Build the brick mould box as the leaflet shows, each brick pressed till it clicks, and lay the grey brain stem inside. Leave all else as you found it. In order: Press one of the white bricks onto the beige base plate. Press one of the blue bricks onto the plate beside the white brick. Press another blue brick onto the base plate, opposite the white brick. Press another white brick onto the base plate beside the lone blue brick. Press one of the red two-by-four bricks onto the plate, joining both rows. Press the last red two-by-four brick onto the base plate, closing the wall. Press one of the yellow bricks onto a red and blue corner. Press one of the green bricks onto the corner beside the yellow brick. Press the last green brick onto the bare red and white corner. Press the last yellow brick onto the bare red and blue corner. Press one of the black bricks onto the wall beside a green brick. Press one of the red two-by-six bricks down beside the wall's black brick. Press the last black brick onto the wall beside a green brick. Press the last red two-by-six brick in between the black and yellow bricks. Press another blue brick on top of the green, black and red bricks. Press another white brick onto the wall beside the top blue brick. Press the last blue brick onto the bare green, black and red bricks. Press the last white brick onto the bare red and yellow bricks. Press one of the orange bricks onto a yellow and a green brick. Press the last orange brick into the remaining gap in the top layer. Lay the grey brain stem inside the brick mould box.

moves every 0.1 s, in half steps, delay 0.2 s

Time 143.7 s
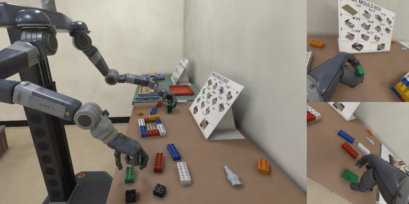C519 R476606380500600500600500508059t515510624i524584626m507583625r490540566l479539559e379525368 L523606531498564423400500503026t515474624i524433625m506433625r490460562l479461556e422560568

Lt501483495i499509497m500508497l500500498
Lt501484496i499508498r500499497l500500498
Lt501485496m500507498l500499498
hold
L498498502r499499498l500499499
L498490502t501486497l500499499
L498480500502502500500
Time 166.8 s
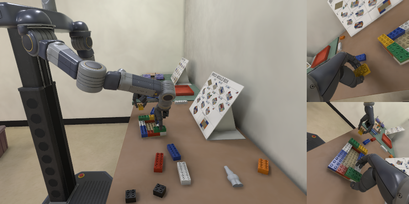C519 R504600453498600501488499599058t515510624i524583626m506583625r490541562l478540555e443528400 L476600525500600500401500483027t516475624i523433625m506433625r490457556l478458551e389570567

R498496444500538498500l500500502 L521490458500530500500
R498498444500538498500r500500502 L521494458498530498500
R496498446500538500500 L521496458498528498500
R496498446500538500500r500499501l501500501e461494463 L521498458500528500500
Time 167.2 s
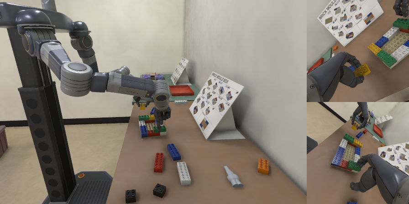C519 R504599439499600501520499598059t515510624i524584626m506584625r490541564l478540558e433529389 L481597514500600500400500508027t516475624i523433625m506433625r490457556l478458551e398569567

R498500444500538500500r500499501 L521500458500528500500
R498500444500538500500l500499501 L521500458498528498500
R496498446500538500500l500499501 L519498459498528498500
R496498446500538500500r500500501 L517498459500528500500t500485496
